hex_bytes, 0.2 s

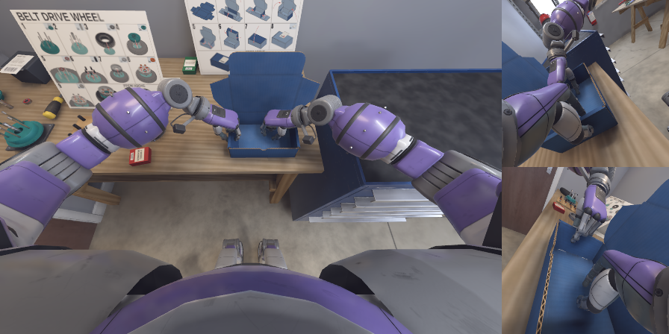R 69 518 360, -13 99 6, -90 -15 42, 9, tips 15 30 123, 15 65 126, 6 43 74, -10 40 66. L -68 489 328, 8 100 0, -99 8 -7, 3, tips 16 -35 123, 15 -62 125, 7 -45 63, -10 -43 56. Base. Head 0 66. Camera 537, 0 91 41, 100 0 0

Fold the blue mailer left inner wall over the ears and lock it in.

800800800800800800A4180980C80080080080080080080080080080080080E7EF9687F87F3FFF80080080080380B7F1800800800800800800800800800800800
